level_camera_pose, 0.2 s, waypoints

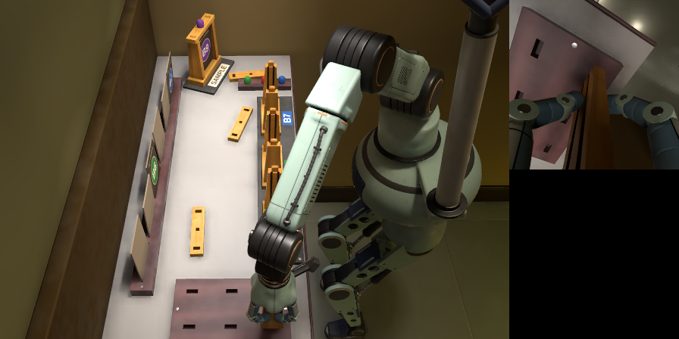R 30 999 487, 0 100 0, 0 0 -100, 17, tips 0 -20 146, 12 9 144, -12 8 144. Base. Camera 1095, 0 75 66, 100 1 0
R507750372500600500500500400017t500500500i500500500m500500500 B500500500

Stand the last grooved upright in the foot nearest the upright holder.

R508744375500600500500500400002t500505498i500497500m501497499
